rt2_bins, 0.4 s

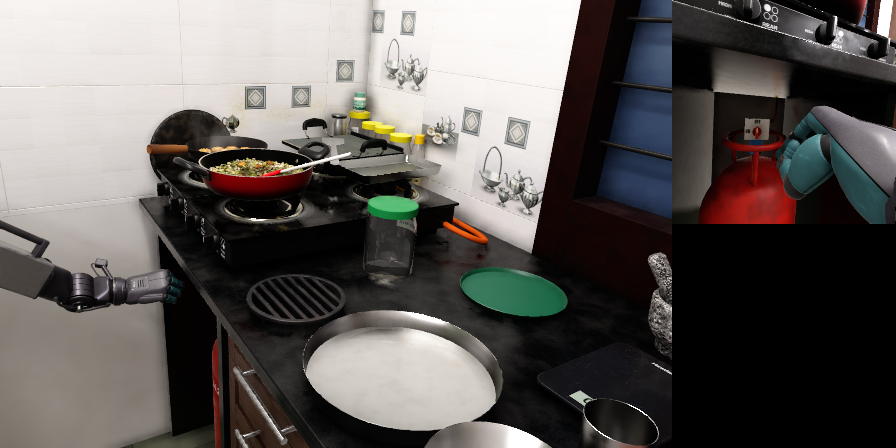R 664 294 677, 66 45 -61, 75 -37 54, 0, tips 21 45 80, 18 49 119, 6 36 87, -9 31 78, -19 32 71. Base. Camera 598 -943 1319, 33 87 -35, 94 -34 5

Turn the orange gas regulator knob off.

0 114 125 129 129 130 128 255 128 128 128 128 128 128 128 128 128 128 128 128 128 128 128 128 128 128
